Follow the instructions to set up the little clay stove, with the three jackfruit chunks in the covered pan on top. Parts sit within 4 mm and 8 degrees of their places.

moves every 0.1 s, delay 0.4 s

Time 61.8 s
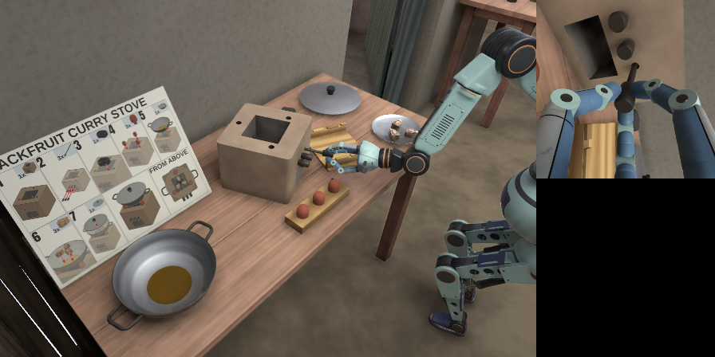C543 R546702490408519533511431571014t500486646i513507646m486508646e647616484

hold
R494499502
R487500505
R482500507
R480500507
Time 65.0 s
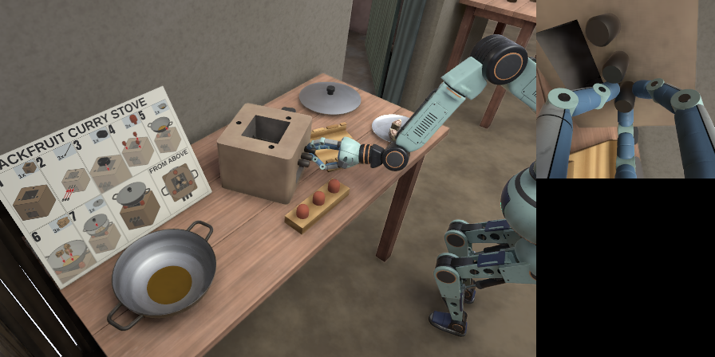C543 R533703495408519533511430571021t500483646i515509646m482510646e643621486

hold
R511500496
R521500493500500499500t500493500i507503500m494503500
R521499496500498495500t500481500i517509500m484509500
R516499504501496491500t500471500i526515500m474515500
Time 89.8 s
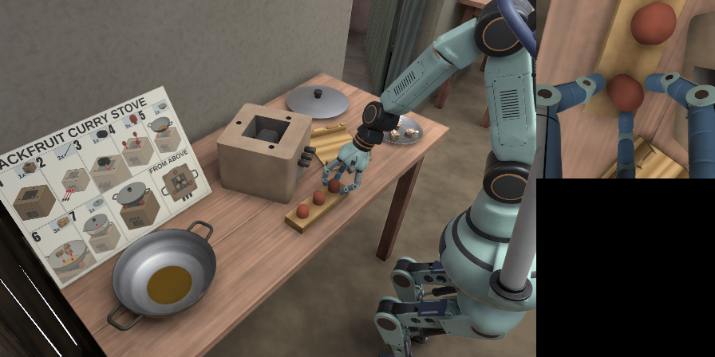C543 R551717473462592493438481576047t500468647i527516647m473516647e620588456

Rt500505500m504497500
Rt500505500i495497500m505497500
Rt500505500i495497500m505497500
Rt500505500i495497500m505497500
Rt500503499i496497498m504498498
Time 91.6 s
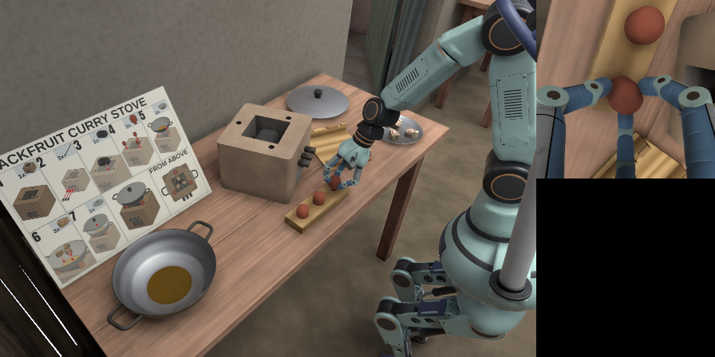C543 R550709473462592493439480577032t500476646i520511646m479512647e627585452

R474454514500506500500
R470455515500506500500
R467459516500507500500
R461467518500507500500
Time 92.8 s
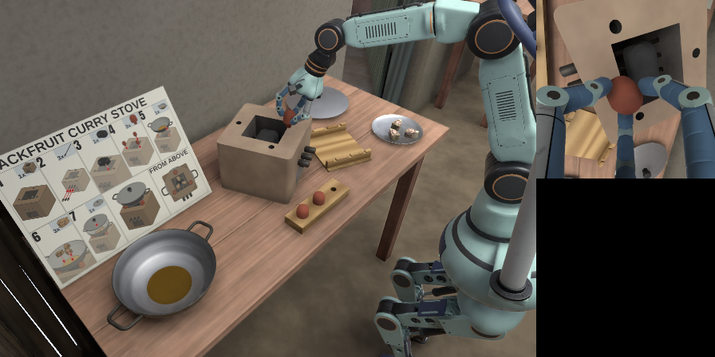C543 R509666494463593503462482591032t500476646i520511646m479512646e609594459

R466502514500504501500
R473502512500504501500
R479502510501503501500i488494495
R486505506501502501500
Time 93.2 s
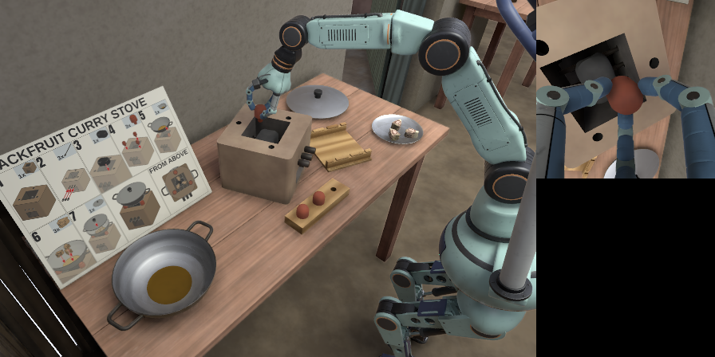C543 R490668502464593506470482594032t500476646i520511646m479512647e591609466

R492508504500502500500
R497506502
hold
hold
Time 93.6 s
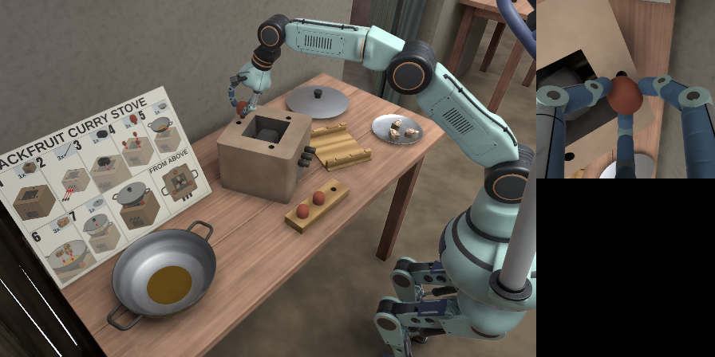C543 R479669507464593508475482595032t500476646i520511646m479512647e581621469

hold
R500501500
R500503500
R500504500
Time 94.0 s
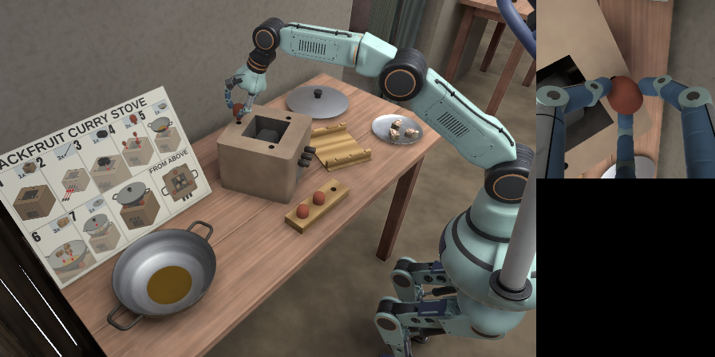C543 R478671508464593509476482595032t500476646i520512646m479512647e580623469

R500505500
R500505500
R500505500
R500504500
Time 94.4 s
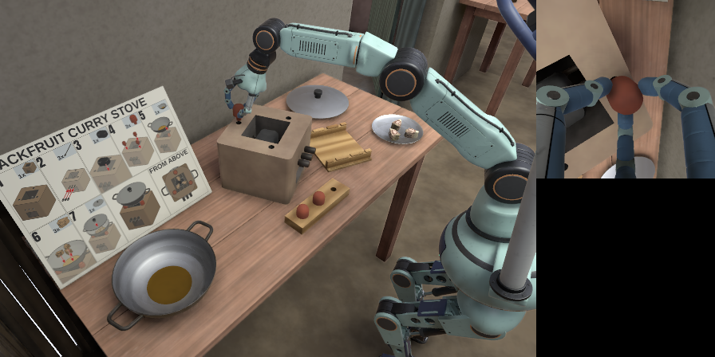C543 R477672508464593509476482595032t500476646i520512646m479512647e580622469

R500505500
R500505500
R500505500
R500505500
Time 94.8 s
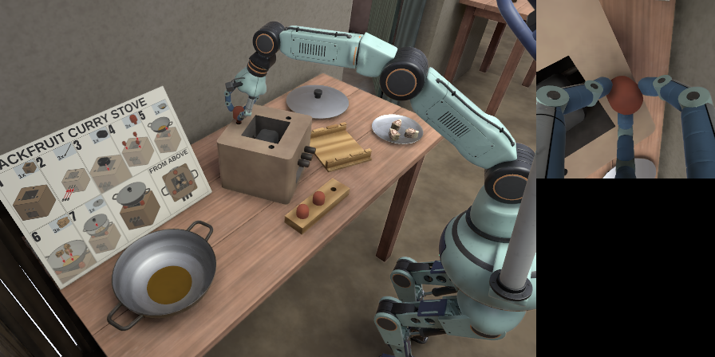C543 R477674508464593509476482595032t500476646i520512646m479512647e580622469

R500505500
R500505500
R500504500
R500504500
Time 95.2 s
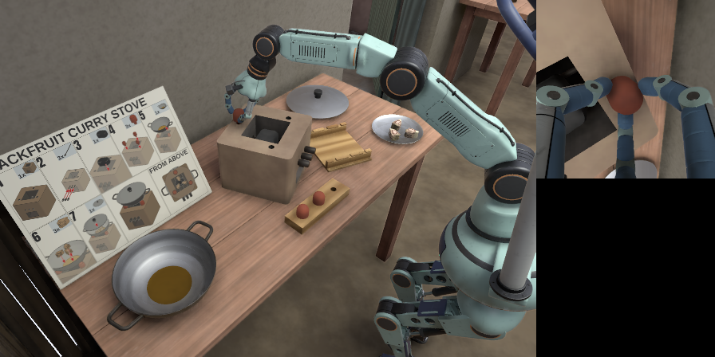C543 R477677508464593509476482595032t500476646i520512646m479512647e580622469

R500505500
R500504500
hold
hold
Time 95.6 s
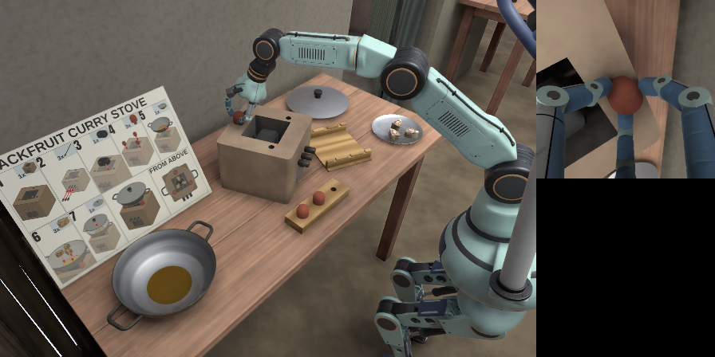C543 R477679508464593509476482595032t500476646i520512646m479512647e580622469

Rt500505498i494497498m506496497
Rt500499500i499500500m500499500
Rt500498500i502501500m498501500
Rt500496500i503502500m497502500
hold
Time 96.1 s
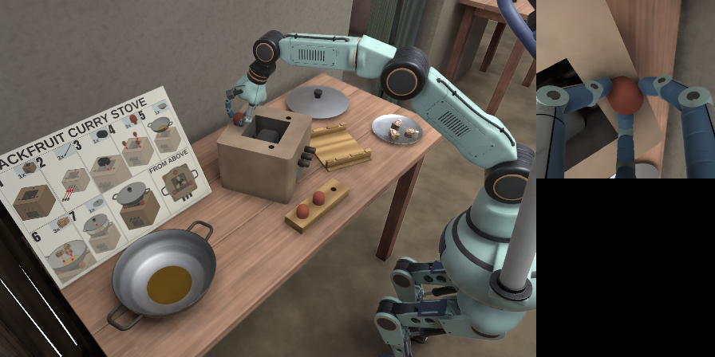C543 R477680508464593509476482595034t500475646i521512647m479512646e580622469

Rt500499500
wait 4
R503490500
R507480498t500497500i503502500m497501500
R511482495t500496500
R514489491500498500500m497501500
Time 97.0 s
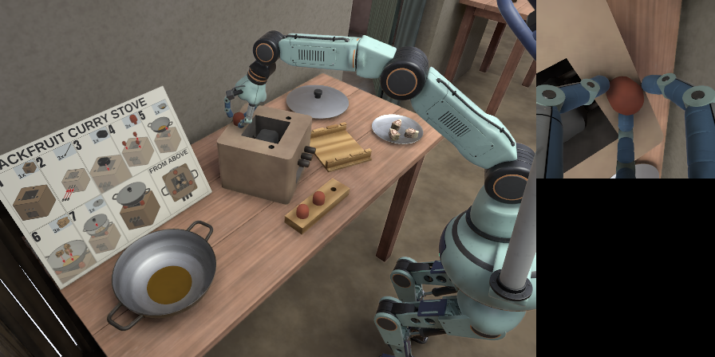C543 R477680508464593509476482595039t500473646i524514647m476514646e580622469

R521495487500497500500
R527498482500497500500m499501500
R533499479500496500500
R536499476500496500500
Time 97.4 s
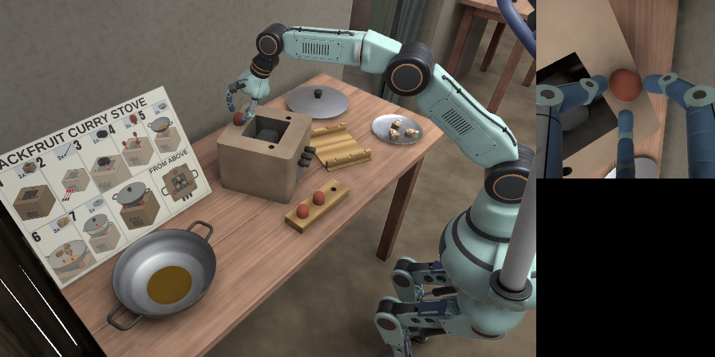C543 R481674506464593509476482595045t500470646i526515647m474515646e585615467

R540500474500496500500
R543501472500496500500
R545502471500495500500
R546503470499495499500
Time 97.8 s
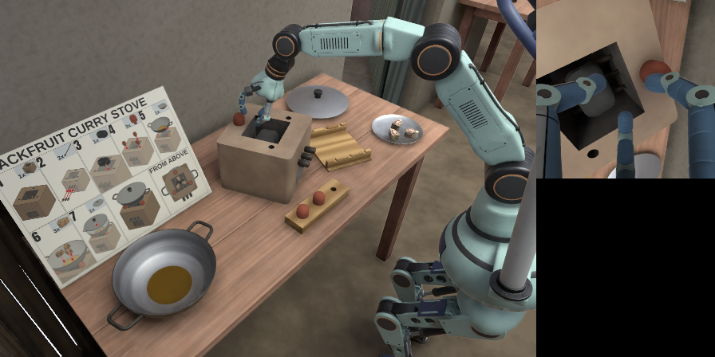C543 R491673500463593507471481594047t500469646i527516647m473516646e595604463

R544508470499495499500
R542514470500495499500
R539522472500494499500
R537529473499494499500
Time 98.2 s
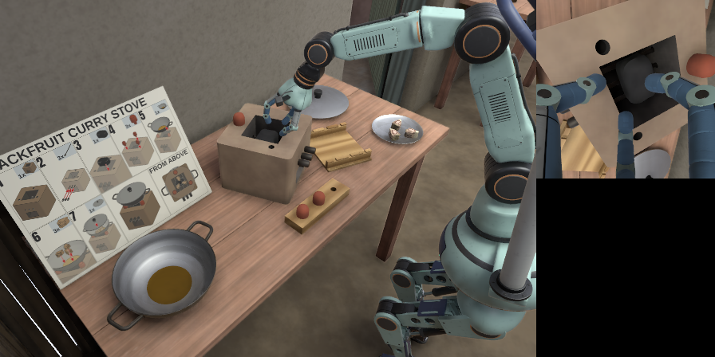C543 R512673486461592505464480591047t500469646i527516647m473516646e617589454

R532535475499495500500
R528539476500495500500
R521540480500495500500
R515539484500496499500
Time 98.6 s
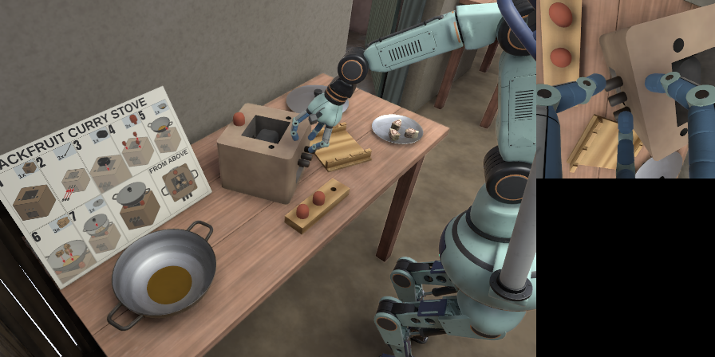C543 R531681473461592502457480588047t500469646i527516647m473516646e631584449

R506531490500497499500
R499521496500498500500
R499511499
hold
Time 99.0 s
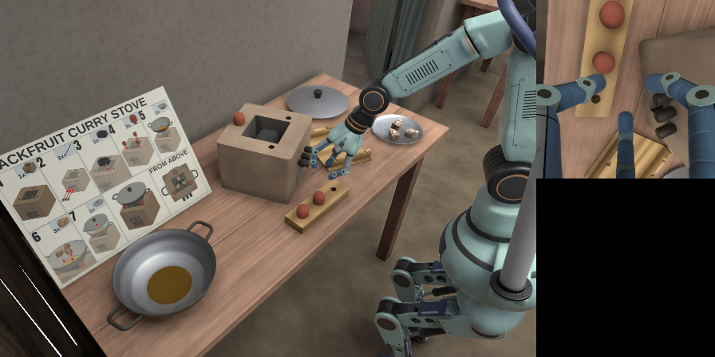C543 R541695464460592499451480585047t500469646i527516647m473516646e632583449

R500500500
hold
hold
hold
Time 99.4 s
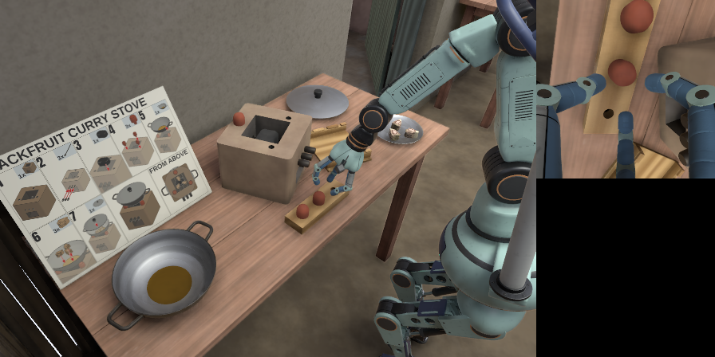C543 R542705461461592498448480583047t500469646i527516647m473516646e626585450

R496510499
R492520498
R491521498
R493517499
R495515499
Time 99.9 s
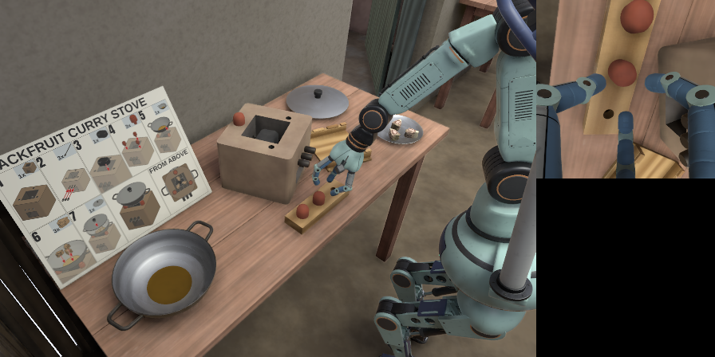C543 R542706461461592498448480583047t500469646i527516647m473516646e624586450

R496513500
R497508500
R499502500
hold
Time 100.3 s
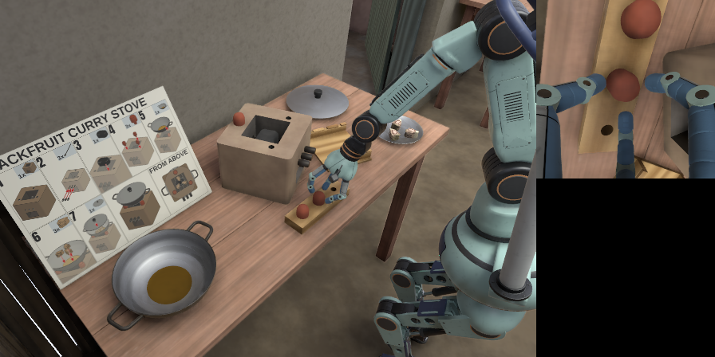C543 R539714460461592497448480583047t500469646i527516647m473516646e616589452

Rt500504500i496497500m504498500
hold
Rt500504500i496497500m504498500
Rt500504500i495498500m504498500
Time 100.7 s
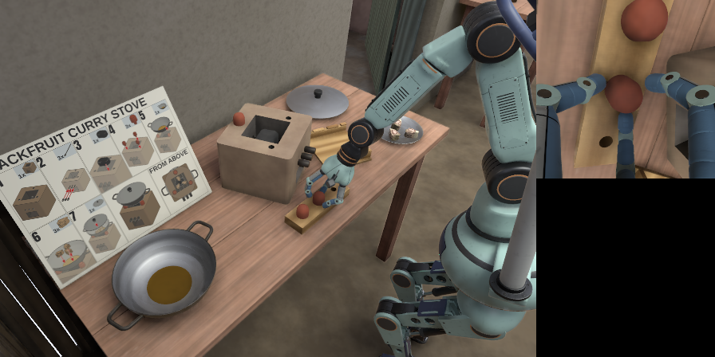C543 R538717460461592497448480583047t500469646i527516647m473516646e614590453

Rt500504500i495498500m504498500
Rt500504500i495498500m504498500
Rt500499500i500499500m504497500
Rt500503499i495497498m504497499
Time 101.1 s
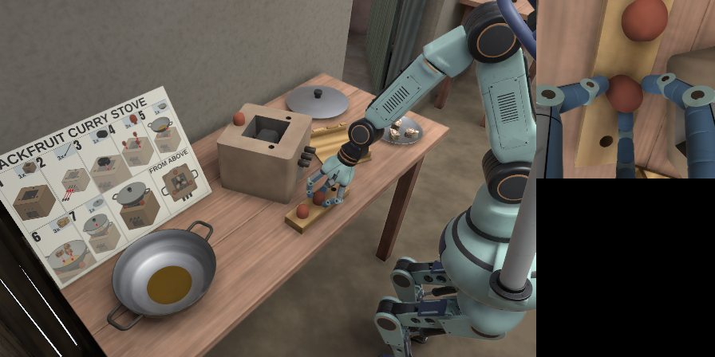C543 R538717460461592497448480583038t500473646i523513647m476514646e614590453

Rt500507497i490494495m508495496
hold
hold
hold
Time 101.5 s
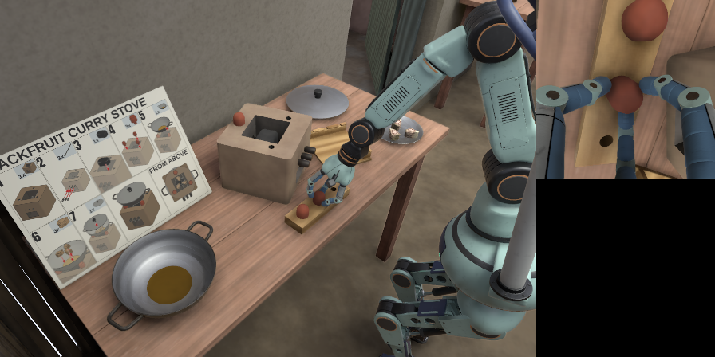C543 R538717460461592497448480583035t500474647i522512647m479512647e614590453

R500487500
R500474500i492495497
R500466504500502500500
R499463511500504500500
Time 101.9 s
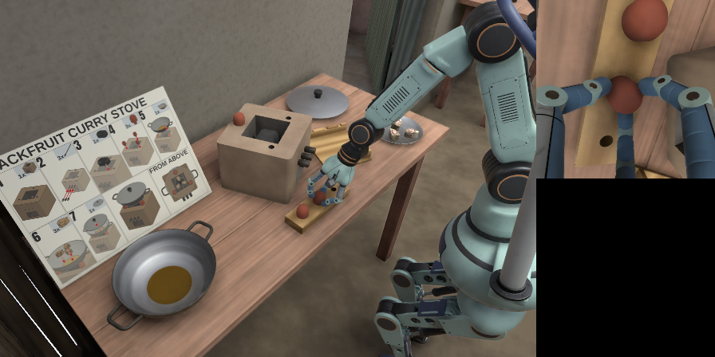C543 R538717460461592497448480583032t500475646i520512646m479512646e614590453

R498461521499506499500
R496458529499508499500
R495457533500508500500
R494457534500508500500t500508497i491493496m509496496
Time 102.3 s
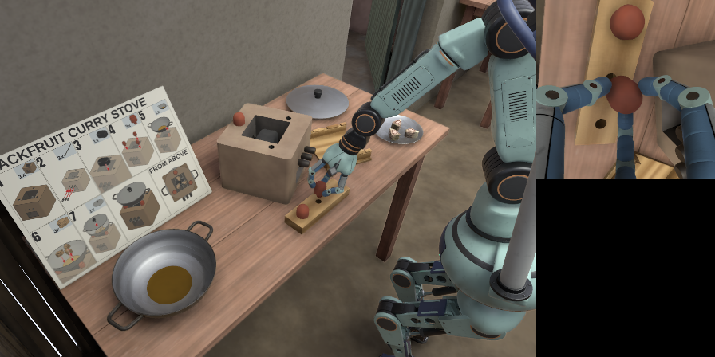C543 R538704462461592499451480585032t500475646i520512646m479512646e624586450

R493458535500509499500t500509497i490493495m510495496
R490461536501509499500t500510496i488492494m511494495
R485467539501509500500
R481473542500509500500
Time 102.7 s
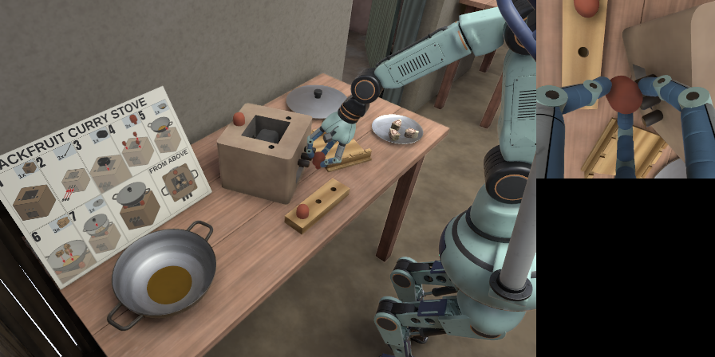C543 R536685476461592502461481590032t500475646i520512646m479512646e631584449

R476483544500509500500t500506498i492495497m507496497
R473492544500509500500t500507497i491494496m509495496
R473499541500508500500t500508497i490493496m510494496
R475504535501507500500t500510496i488492494m511494495
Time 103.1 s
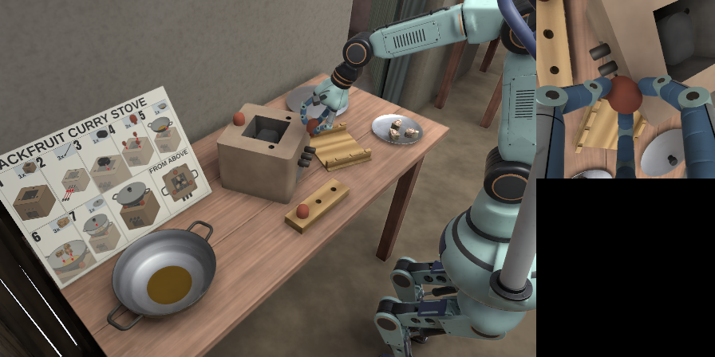C543 R530670494463593508474482595032t500475646i520511646m479512646e627585452

R482508523501506500500
R491510511501504500500i489492495
R497507504t500508497i491493496m509495496
Rt500506498i493495497m507496497
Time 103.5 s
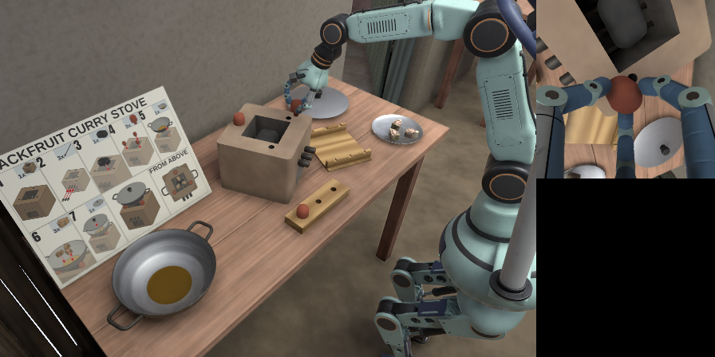C543 R518668512465593512485482597032t500475646i520511646m479512646e614592461

hold
hold
R500501500t500507498
R500503500
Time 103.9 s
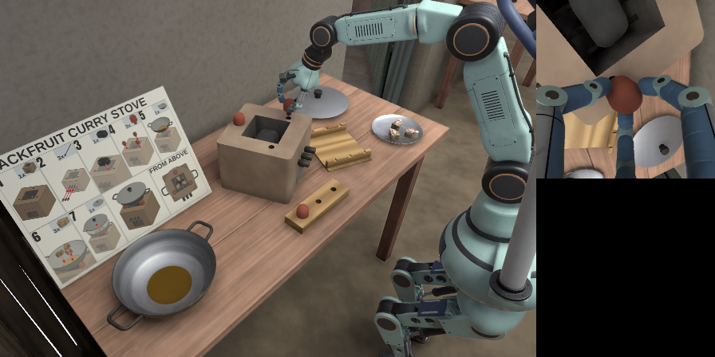C543 R516671515466593514489481598032t500475646i520511646m479512646e610594463

R501505500
R501505500
R501505500
R501505500
R500505500
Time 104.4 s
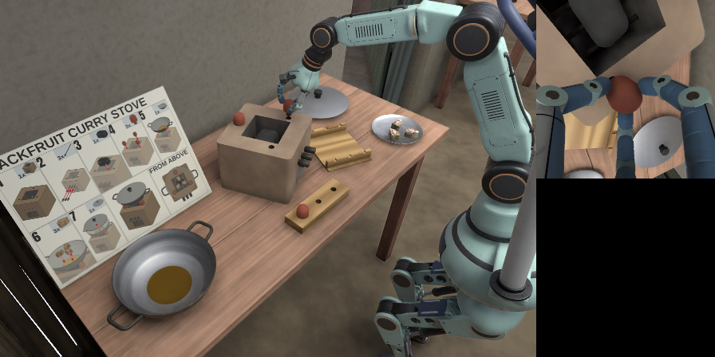C543 R516673515466593514489481598032t500475646i520511646m479512646e610594463

R500505500
R500505500
R500506500
R500506500
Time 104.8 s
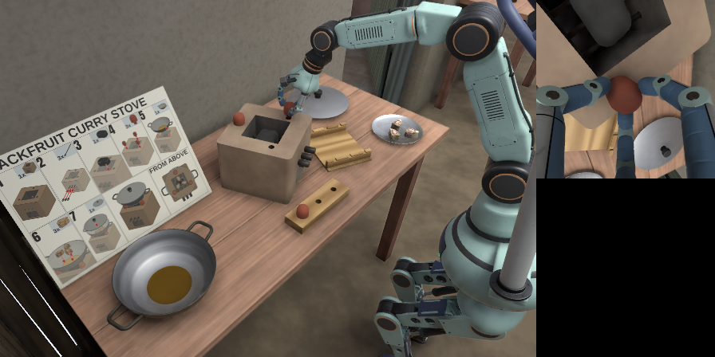C543 R516675515466593514489481598032t500475646i520511646m479512646e610594463

R500505500
R500505500
R500505500
R500505500
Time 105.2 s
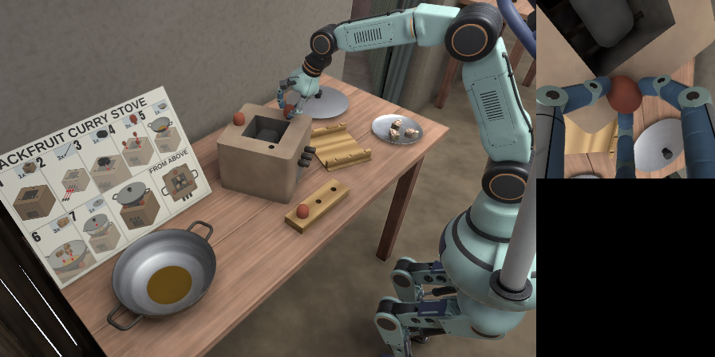C543 R516677515465593514489481598032t500475646i520511646m479512646e610594463

R500505500
R500504501
R500500500t500508497i492494497m507495497
Ri491493496
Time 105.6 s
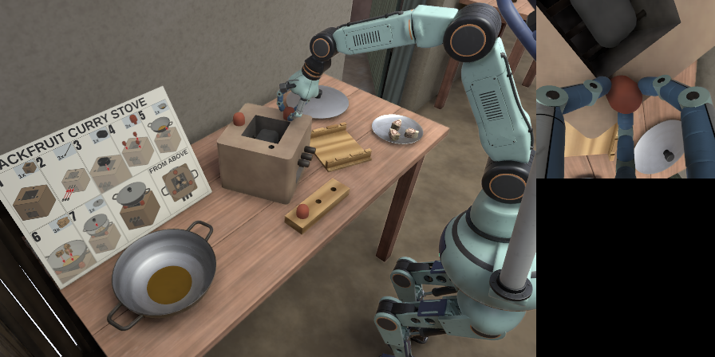C543 R516679515465593514489481598032t500475646i520511646m479512646e609595464

hold
hold
hold
hold
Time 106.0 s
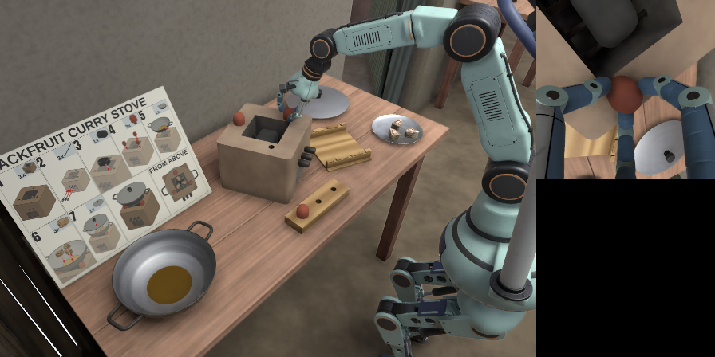C543 R516679515465593514489481598032t500475646i520511646m480512646e609595464

R500500501t500506498i494495498m505496498
Rt500502499i498499499m502499499
Rt500499500i501501500m499501500
Rt500497500i503502500m497502500
Rt500497500
Ri502501500
Ri502501500
Ri502501500m499501500
Rm498501500
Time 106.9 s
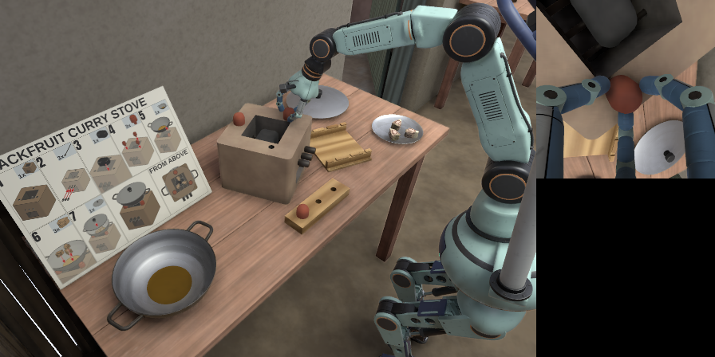C543 R516679515466593514489481598038t500472646i523513647m477513646e609595464

Ri501501500
Rm499500501
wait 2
R503490499
R506482497t500497500i502501500m498501500
R508483491500498500500
R508490483500496500500
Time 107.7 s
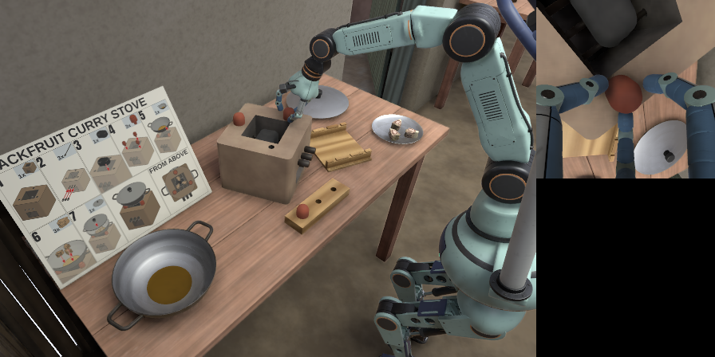C543 R516679515466593514489481598042t500471646i525514647m475514647e609595464

R510497472500494500500
R513503462500493500500
R516506457500493501500
R518507454500493500500
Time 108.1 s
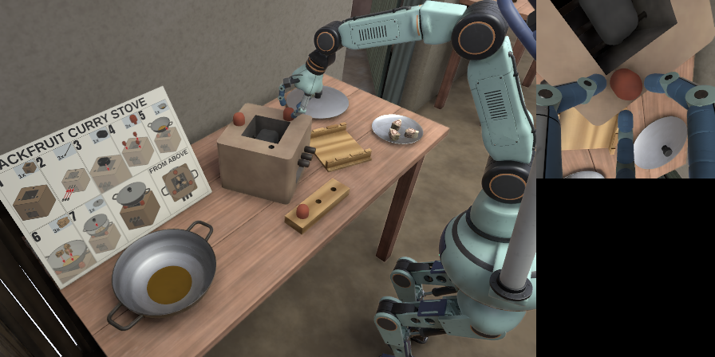C543 R519673511465593513486481597046t500469646i527515647m473515647e614592461

R518509454499493500500
R517511454499492500500
R514515455500492500500
R511519456500492500500
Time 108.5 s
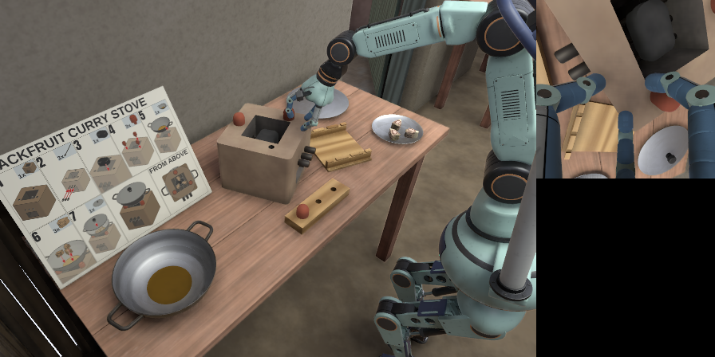C543 R525675495463592510477480595047t500468646i527516647m473516647e621587455

R507523458499492500500
R503527459499492500500
R499530460499492500500
R497531463499493500500
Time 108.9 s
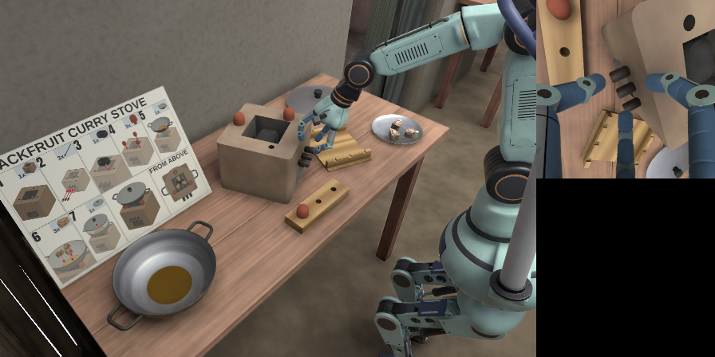C543 R532682473462592506465480591047t500468646i527516647m473516647e631584449

R495531468500493500500
R494529475500494500500
R494524485499496500500
R494517493499497501500
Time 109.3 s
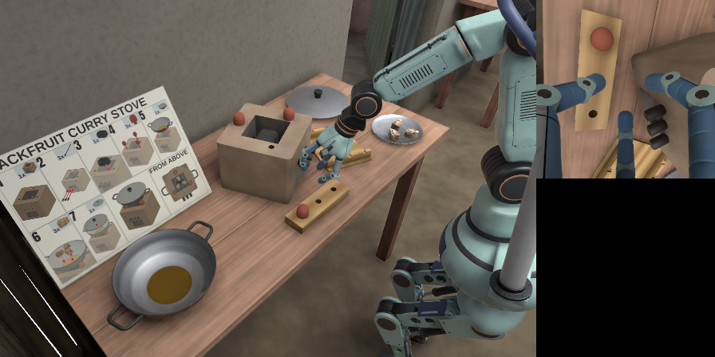C543 R532694455461592501455480587047t500468646i527516647m473516647e626585448

R497508498
hold
R500500500500500500500
hold
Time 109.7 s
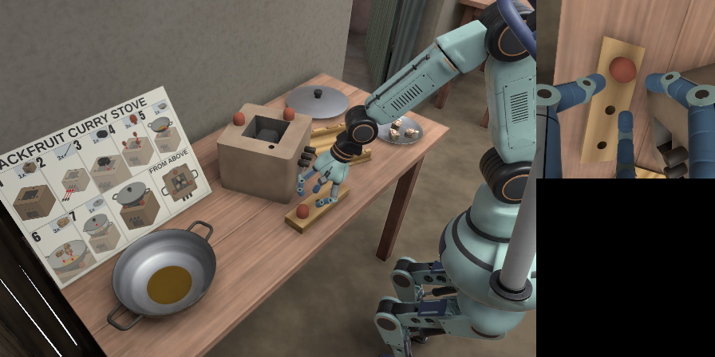C543 R530705448461592498449480584047t500468646i527516647m473516647e618588448

hold
R496510500
R492519500
R491521499
R492518499
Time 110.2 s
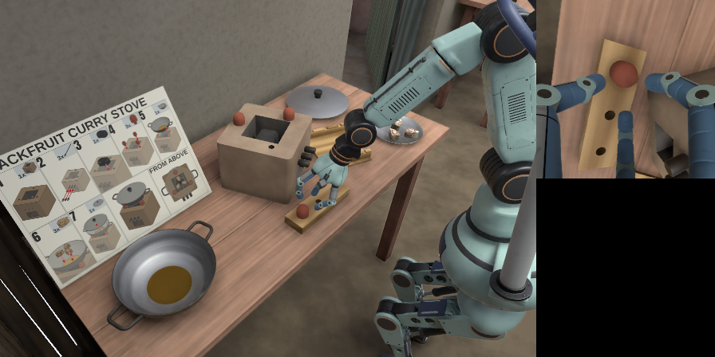C543 R530706447461592497448480583047t500468646i527516647m473516647e617588448

R495515500
R496513500
R497507500
hold
